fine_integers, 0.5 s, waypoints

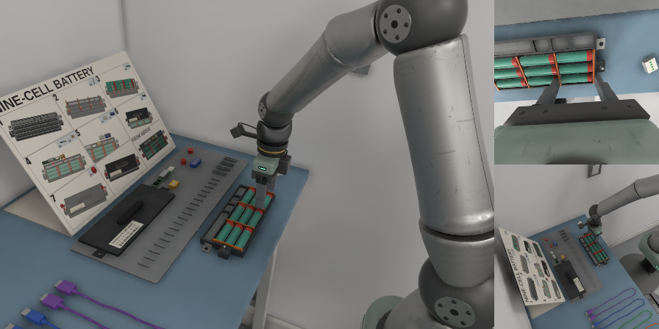R 412 -236 839, 0 0 -100, 1 -100 0, 70. Camera 229 459 1379, 27 -80 -54, -93 -37 8
41165,-23573,83925,-31384,-89,14,6986

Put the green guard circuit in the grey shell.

47899,-23468,84582,-31381,-87,21,4221
